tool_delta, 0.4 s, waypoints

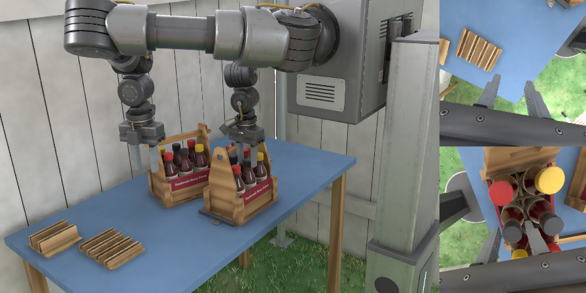R 59 565 1270, 0 100 0, -75 0 66, 42. L -220 460 1036, 0 100 0, 92 0 -40, 42. Base. Camera 741, -2 37 93, 100 5 0

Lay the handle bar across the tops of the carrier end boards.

R499499481 L500500500 B500500500
